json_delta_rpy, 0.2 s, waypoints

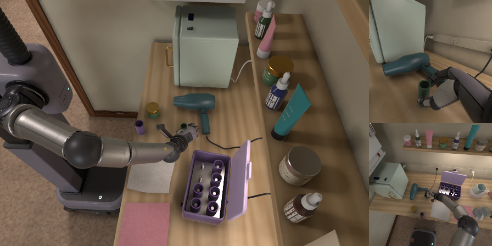R 555 -21 847, -23 65 -72, 90 42 9, 33, tips 13 17 105, 19 62 106, 5 62 105, -8 33 55. Camera 574 -549 1693, -2 55 -84, 100 5 1

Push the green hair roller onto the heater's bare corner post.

{"arm": {"position": {"x": -1.1, "y": 2.0, "z": 2.6}, "rotation": {"roll": -11.0, "pitch": -3.3, "yaw": -0.2}, "grip": 0.54, "thumb": {"thumb_x": 0.1, "thumb_y": -5.3, "thumb_z": 0.0}, "index": {"index_x": 0.0, "index_y": 5.6, "index_z": 0.0}, "middle": {"middle_x": 0.0, "middle_y": 5.2, "middle_z": 0.1}, "ring": {"ring_x": 0.0, "ring_y": 0.0, "ring_z": 0.5}}}
